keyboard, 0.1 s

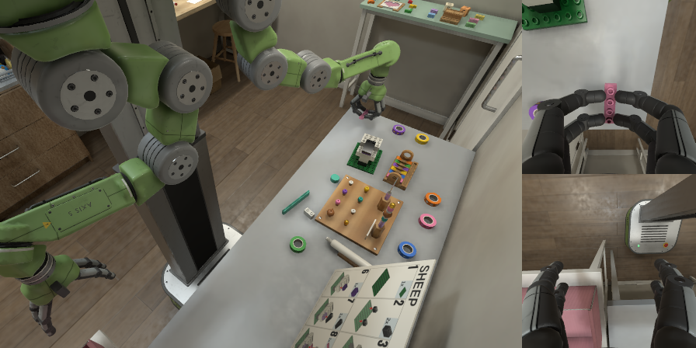R -415 683 219, 0 100 0, 59 0 80, 126, tips 18 -74 147, 18 74 147, -18 74 147, -18 -74 147. L 406 738 929, 0 100 0, -80 0 60, 10, tips 19 14 130, 18 -12 130, -18 -12 130, -18 14 131. Base. Camera 786, 0 76 65, 100 0 0

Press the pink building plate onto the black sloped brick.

L> a2 r7 s11 q6 x10
